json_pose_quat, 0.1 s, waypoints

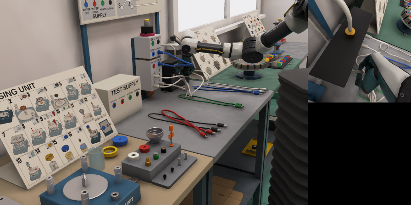R 447 -649 79, 49 10 -87, -59 -69 -42, 2, tips 16 34 107, 18 57 111, 7 46 63, -10 43 56, -22 42 51. Base. Camera 698 1011 548, -7 -94 -34, -100 8 -4
{"arm": {"position": [0.447, -0.649, 0.079], "rotation": [0.146, -0.894, 0.366, -0.214], "gripper": 0.002, "thumb": [0.016, 0.034, 0.107], "index": [0.018, 0.057, 0.111], "middle": [0.007, 0.046, 0.063], "ring": [-0.010, 0.043, 0.056], "little": [-0.022, 0.042, 0.051]}, "base": [0.000, 0.000, 0.000]}

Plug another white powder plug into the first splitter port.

{"arm": {"position": [0.446, -0.650, 0.076], "rotation": [0.146, -0.894, 0.366, -0.215], "gripper": 0.000, "thumb": [0.020, 0.056, 0.093], "index": [0.024, 0.034, 0.093], "ring": [-0.011, 0.044, 0.056], "little": [-0.021, 0.042, 0.051]}}
